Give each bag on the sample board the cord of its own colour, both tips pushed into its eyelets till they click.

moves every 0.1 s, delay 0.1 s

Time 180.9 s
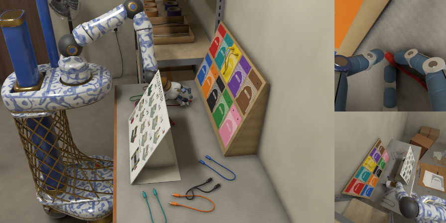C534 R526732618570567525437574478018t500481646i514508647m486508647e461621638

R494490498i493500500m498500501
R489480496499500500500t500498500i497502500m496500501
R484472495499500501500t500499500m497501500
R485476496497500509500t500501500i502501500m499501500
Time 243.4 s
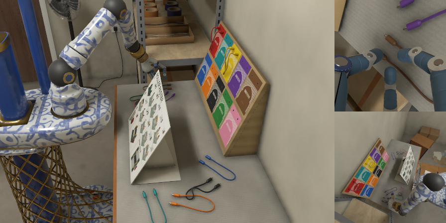C534 R491720651559581505419559494023t500481647i517510646m484510647e446607596

R501500499
R501500498
hold
hold
R500499500
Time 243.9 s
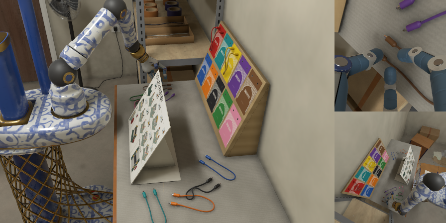C534 R491720650559581505419559494023t500481647i517510646m484510647e446607596

R500500500
R506508500500499495500
R513518500500499489500
R516523501501499487500
R516523500501499487500
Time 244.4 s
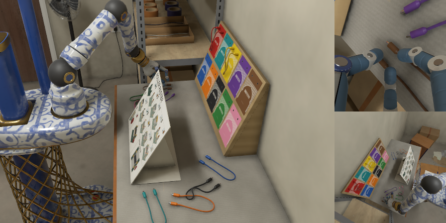C534 R495725651566575505426567493023t500481647i517510646m484510647e446611599

R512519500501499491500
R506514501
R503507500
R501503499500500499500
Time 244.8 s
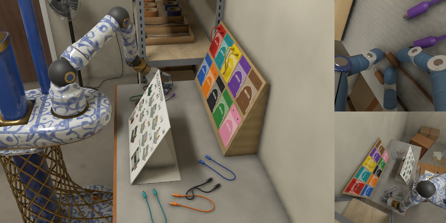C534 R500732651574567506433574494022t500481647i517509646m484508646e447620605

Ri500501501
R500501500500500500500
Rm499503501
Ri500503501
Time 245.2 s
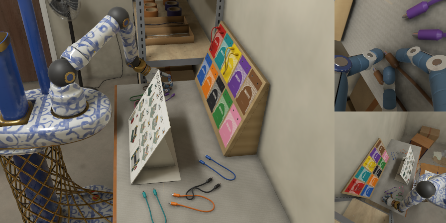C534 R500733651574567506433574494021t500480647i516508646m484508646e447621605

Rm499504501
Ri501503501
Ri501504501m499504501
Rm499504501
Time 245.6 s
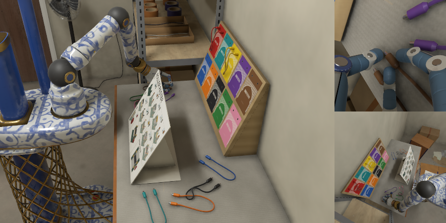C534 R500732651574567506433574494021t500480647i516508646m484508646e447621605

Rm499505501
R500502500
hold
Ri501504502
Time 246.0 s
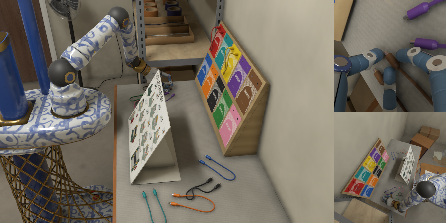C534 R500732651574567506434574494021t500480647i516508646m484508646e447621605

Rm499505502
Ri502505502m499506502
hold
R501503500500499500500
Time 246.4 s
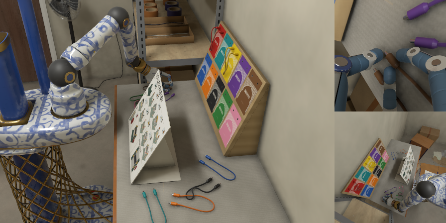C534 R500732651574567506434575494021t500480647i516508647m484508647e447621605

R501504501500498500500
R501505501i502506501m498506501
R501505500500499501500
Rm497507502
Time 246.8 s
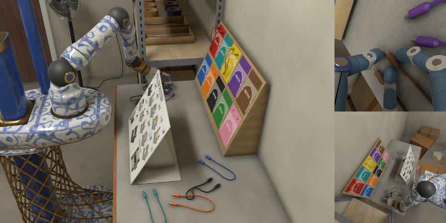C534 R500732651574566508434575493021t500480647i517508646m485508646e447621605

hold
Ri502507502
Rt500506499i486494496m513493496
hold
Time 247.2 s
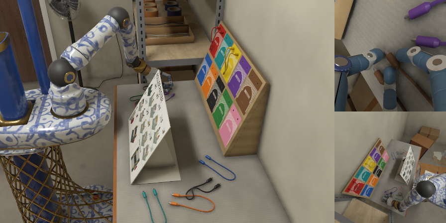C534 R500732651574567508434574493020t500481647i516508646m485508646e448621605

Rt500505500i488495497m511494497
Ri493501499m508500498
R500500500i494503499m508502498
Rm509501498
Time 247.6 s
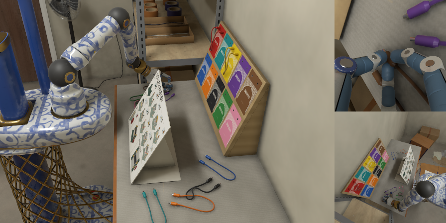C534 R501733651574567508433574493009t500487647i511503646m489503646e448621605

Rm509500498
hold
hold
hold
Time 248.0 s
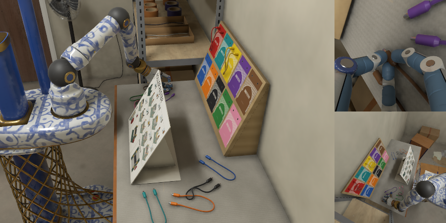C534 R501733651574567508433574493009t500487647i512503646m489503647e448621605

R500498500
R500494500
R500490500
R500487500
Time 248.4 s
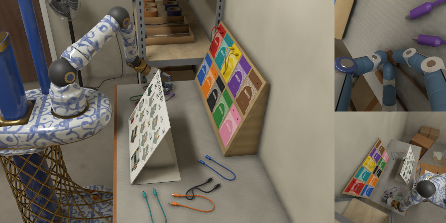C534 R501732651574567508433574493009t500487647i512505647m490504647e447620605

R500486500
R500486500
R500491499
hold
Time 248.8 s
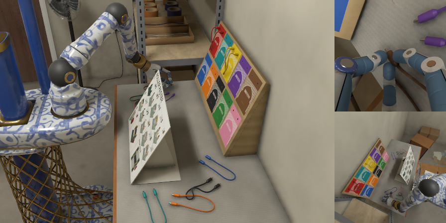C534 R500726651574567508433574493009t500487647i512506647m490504647e446615603

R500500500
hold
hold
hold
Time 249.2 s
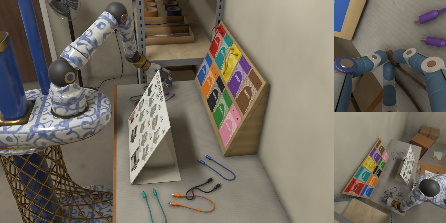C534 R500726651574567508433574493009t500487647i512506647m490504647e446615603

R501482497501500500500
R501463494503500501500
R501448492509500504500
R502440491515499506500e488452453
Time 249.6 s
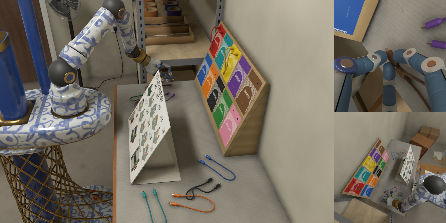C534 R501715650573568511432573495009t500487647i512506647m490504647e444608599

R502437489517499506500
R502436489517499505500
R502436490516499504500
R502436490515500503500
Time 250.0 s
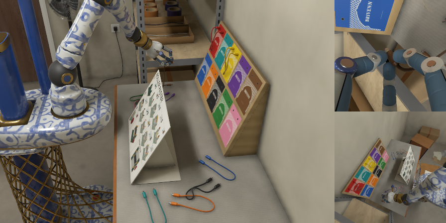C534 R501687646567568530427567512009t500487647i512506647m490504647e436588578

R502437490515499501500
R502438489515499500500
R505443480514501501500
R509452469513502503500
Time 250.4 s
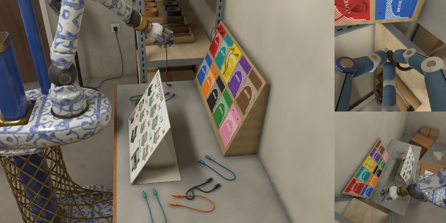C534 R502659641566561545426561527009t500487647i512506647m490504647e419576563

R513470459511504505500
R516487451508507506500
R518496448507508507500
R517499447507509508500
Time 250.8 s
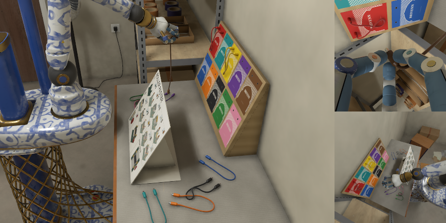C534 R508647622565558549424551541009t500487647i512506647m490504647e407573554

R517499447508510508500
R517500447509510507500
R518500447510509507500
R518499447510509507500
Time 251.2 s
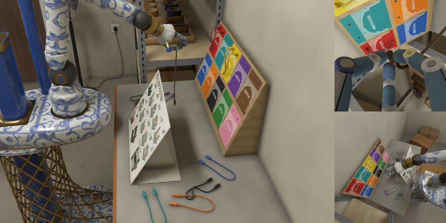C534 R516647598565559547426535558009t500487647i512506647m490504647e405572551

R517499447510509506500
R516500447511509505500
R517499447511508504500
R517499447511507504500
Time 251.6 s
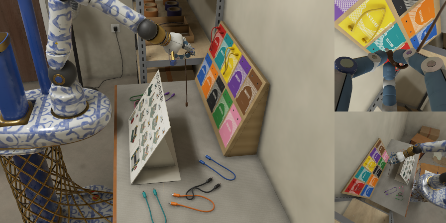C534 R524647574566557548433517572009t500487647i512506647m490504647e410573548

R517499447512507503500
R517500448512507502500
R519500448511505501500
R523500450511502500500
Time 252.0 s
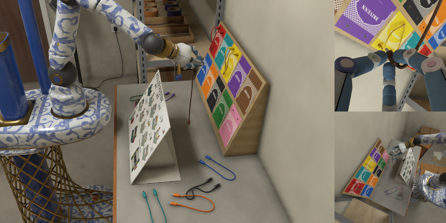C534 R532646551569552551440501580009t500487647i512506647m490504647e419575543

R534501461512496497500e546524468
R545503474512489494500
R552506488510487492500
R553507500507489492500
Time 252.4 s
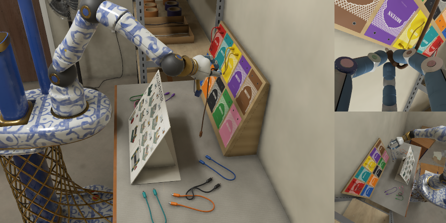C534 R549647536564539566432490572009t500487647i512506647m490504647e439586530

R548506506503493495500
R540507507501498497500
R530507506
R520505504
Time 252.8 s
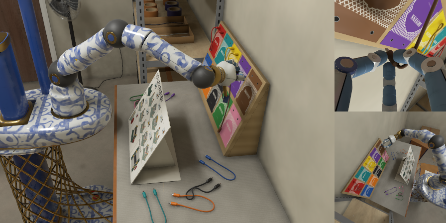C534 R568650538559532574424491565009t500487647i512506647m490504647e458605523

R510503503
hold
hold
hold
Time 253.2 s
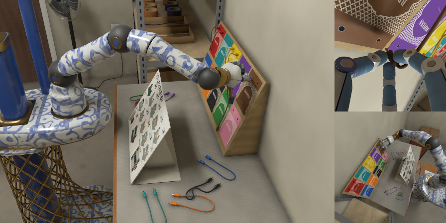C534 R572651539560532573425492565009t500487647i512506647m490504647e462610523

hold
hold
R500499500
hold
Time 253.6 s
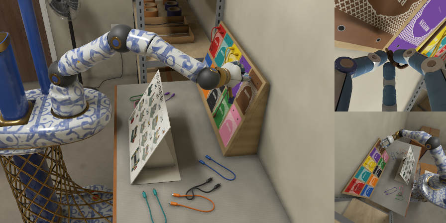C534 R572651539560531573425492566009t500487647i512506647m490504647e462609523

R501500500
R503501499
R505503497500499500500
R507503497501499499500
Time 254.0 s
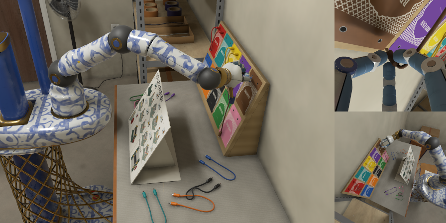C534 R573651538560531573425492565009t500487647i512506647m490504647e462610523

R506503498
R503502499
hold
hold
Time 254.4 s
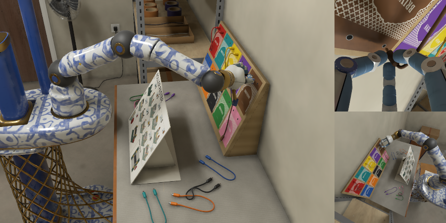C534 R575652538560530574424492565009t500487647i512506647m490504647e464614522

hold
hold
hold
hold
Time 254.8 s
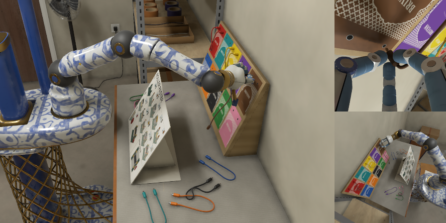C534 R575652538560530574424492565009t500487647i512506647m490504647e464614522

R501501501
R503501502
R504501502
R504501502
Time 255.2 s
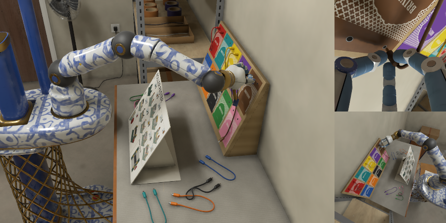C534 R576653538560530574424492565009t500487647i512506647m490504647e465615522

R503500502
R502500503
R502500502
R502500501
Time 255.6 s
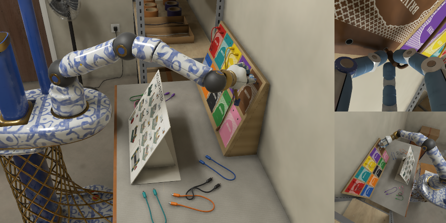C534 R577653539560530574424492565009t500487647i512506647m490504647e466616522

hold
hold
hold
R501500500
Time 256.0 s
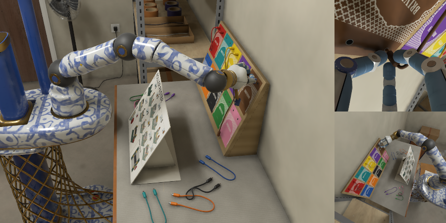C534 R577653539560530574424492565009t500487647i512506647m490504647e466617522

hold
hold
hold
hold
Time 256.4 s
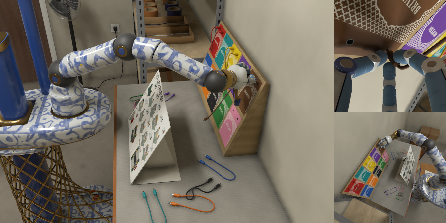C534 R577653539560530574424492565009t500487647i512506647m490504647e466617522

hold
hold
hold
hold
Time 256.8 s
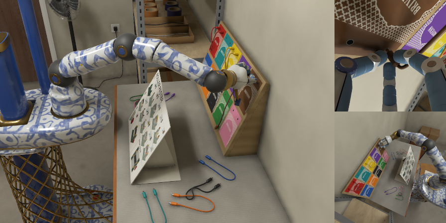C534 R577653539560530574424492565009t500487647i512506647m490504647e466617522

hold
hold
hold
hold
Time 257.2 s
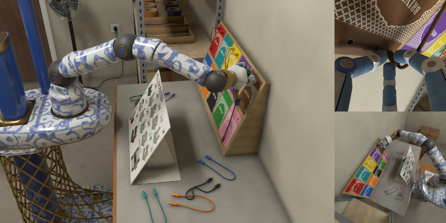C534 R577653539560530574424492565009t500487647i512506647m490504647e466617522

hold
hold
hold
R501501501
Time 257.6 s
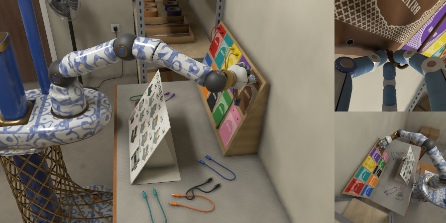C534 R577653539560530574424492565009t500487647i512506647m490504647e466617522

R502502501
R503501500
R503500500
R503501499
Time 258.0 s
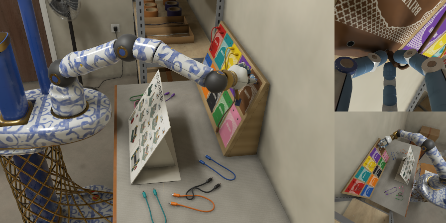C534 R578653539560530574424492565010t500487647i512507647m490505647e466618522

hold
R502502500
R501502501
R501501502
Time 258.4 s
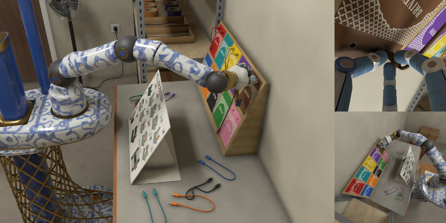C534 R578654539560530574424492565010t500487647i512508647m490505647e467619522

hold
R502500501
hold
hold
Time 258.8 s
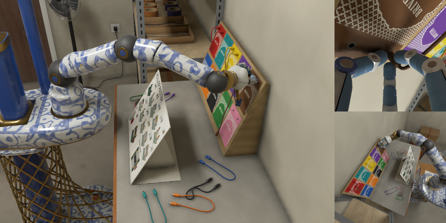C534 R578653539560530574424492565010t500487647i512508647m490505647e467618522

hold
hold
hold
hold
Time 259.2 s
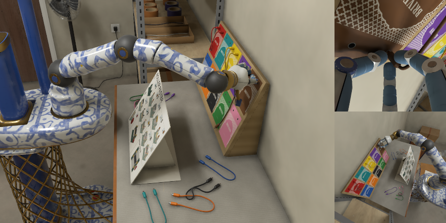C534 R578653539560530574424492565010t500487647i512508647m490505647e467618522

Ri495498498m505499498
Ri499499499m502500499
Rt500499500i501500500m499500500
Rt500498500i501501500m499501500
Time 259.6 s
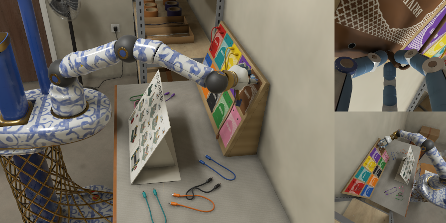C534 R578653539560530574424492565011t500487647i513508647m490505647e467618522

Rt500497500i501501500m498501500
Rt500497500i502502500m498502500
Rt500495500i504502500m496502500
Rt500494501i503502500m497502500
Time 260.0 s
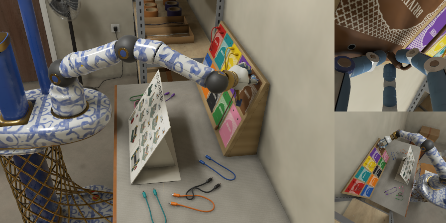C534 R579654539560530574424492565015t500485646i515509647m488506647e467619522

Rt500494501i501501500
Rt500494501
R500500500499502500500
R498499501496510499500t500494502
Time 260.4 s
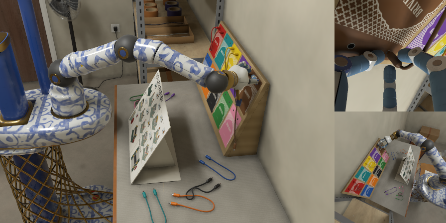C534 R578654539560530574425492565020t500483645i517511647m485507647e467618522

R496499503493518497500
R495499506491524497500t500494503
R496500508491527497500t500499501
R496500508491526497500t500503500i500499500m498501500
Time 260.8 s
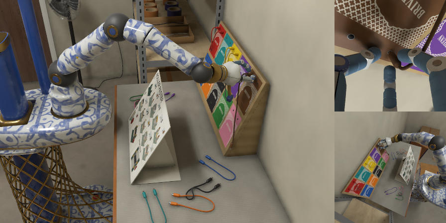C534 R578653540580533550447502584024t500477648i516511647m485508647e458602530

R496501505491522498500t500505499m499501500
R497502503494513500500i499499499
hold
hold
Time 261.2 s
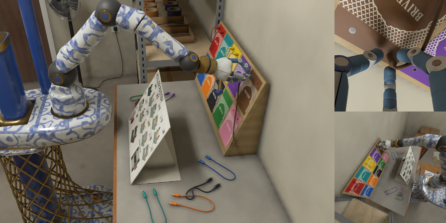C534 R576654541590535524470512595021t500481647i516509647m484508647e450592539

R501499500
hold
hold
hold
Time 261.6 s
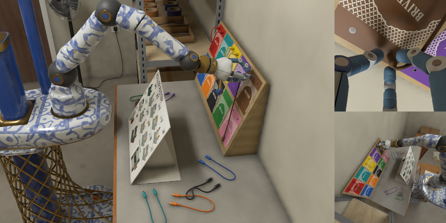C534 R577654541590535524470512595020t500481647i515509646m484509647e450592539

hold
hold
hold
hold
